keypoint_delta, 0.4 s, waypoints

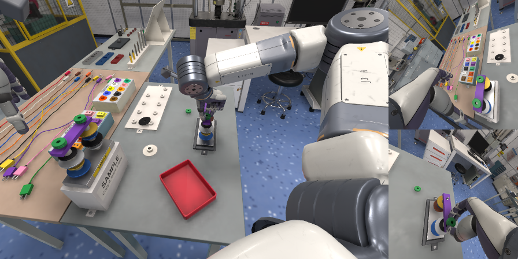R 43 401 480, 0 100 -1, 59 1 81, 18, tips 15 31 124, 24 63 125, 6 64 125, -10 41 58, -22 41 53. L -327 210 267, 0 100 0, 58 0 -81, 96, tips 15 12 123, 21 -106 124, 4 -106 125, -13 -107 122, -28 -104 102. Base. Head -36 45. Camera 538, 0 70 71, 100 0 0

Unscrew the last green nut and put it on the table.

R500499499530501510473500494t501514496i499492498m500492497r499502498l500501498 L500500500500500501500500501 B500500500
